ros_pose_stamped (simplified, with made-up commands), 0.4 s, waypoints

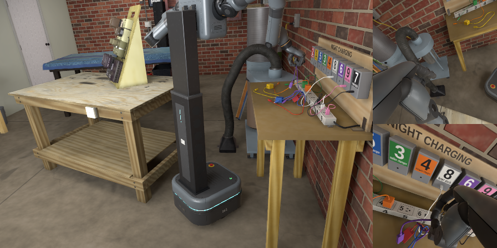R 383 -435 1087, 15 10 -98, 54 -84 -1, 0, tips 18 36 107, 24 50 110, 6 45 63, -14 43 56. L 182 522 1202, -21 -4 -98, -92 34 18, 71, tips 17 13 122, 29 -104 124, 6 -44 75, -13 -40 67. Base. Camera -979 -1401 1438, 48 79 -39, 84 -54 -8
right_pose: {position: {x: 0.3828, y: -0.4349, z: 1.0875}, orientation: {x: -0.955, y: -0.283, z: -0.086, w: 0.028}}
right_gripper: {position: 0.0000}
right_thumb: {thumb_x: 0.0182, thumb_y: 0.0363, thumb_z: 0.1075}
right_index: {index_x: 0.0241, index_y: 0.0496, index_z: 0.1096}
right_middle: {middle_x: 0.0056, middle_y: 0.0451, middle_z: 0.0635}
right_ring: {ring_x: -0.0136, ring_y: 0.0434, ring_z: 0.0561}
left_pose: {position: {x: 0.1822, y: 0.5216, z: 1.2016}, orientation: {x: 0.574, y: -0.812, z: -0.045, w: 0.096}}
left_gripper: {position: 0.0705}
left_thumb: {thumb_x: 0.0166, thumb_y: 0.0132, thumb_z: 0.1217}
left_index: {index_x: 0.0288, index_y: -0.1039, index_z: 0.1242}
left_middle: {middle_x: 0.0056, middle_y: -0.0439, middle_z: 0.0747}
left_ring: {ring_x: -0.0131, ring_y: -0.0402, ring_z: 0.0667}
base: {forward: 0.0000, left: 0.0000, turn_left: 0.000}

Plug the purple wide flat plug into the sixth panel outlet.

right_pose: {position: {x: 0.3825, y: -0.4349, z: 1.0879}, orientation: {x: -0.955, y: -0.283, z: -0.086, w: 0.028}}
right_thumb: {thumb_x: 0.0183, thumb_y: 0.0436, thumb_z: 0.1042}
right_index: {index_x: 0.0231, index_y: 0.0415, index_z: 0.1033}
right_middle: {middle_x: 0.0056, middle_y: 0.0451, middle_z: 0.0634}
right_ring: {ring_x: -0.0134, ring_y: 0.0427, ring_z: 0.0565}
left_pose: {position: {x: 0.1818, y: 0.5211, z: 1.2015}, orientation: {x: 0.574, y: -0.812, z: -0.044, w: 0.095}}
left_thumb: {thumb_x: 0.0167, thumb_y: 0.0129, thumb_z: 0.1222}
left_index: {index_x: 0.0288, index_y: -0.1058, index_z: 0.1242}
left_middle: {middle_x: 0.0056, middle_y: -0.0434, middle_z: 0.0748}
left_ring: {ring_x: -0.0131, ring_y: -0.0402, ring_z: 0.0668}
base: {forward: -0.0623, left: 0.0013, turn_left: -0.021}
